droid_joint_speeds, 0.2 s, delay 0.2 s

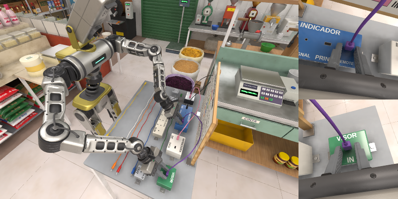R joints 81 49 -109 83 42 -34 66, 623 -300 61, 70 1 -72, 1 -100 0, 27. L joints 89 6 -122 73 46 -52 97, 619 25 66, 70 1 -72, 1 -100 0, 26. Torso joints 470. Base. Camera 637 -545 747, -28 67 -69, 92 39 1

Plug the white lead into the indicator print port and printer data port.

[0.02, 0.06, 0.01, 0.11, -0.03, -0.05, 0.02, 0.76, 0.04, 0.03, 0.02, 0.10, -0.01, -0.05, 0.03, 0.76, 0.002, 0.000, 0.000, 0.00]
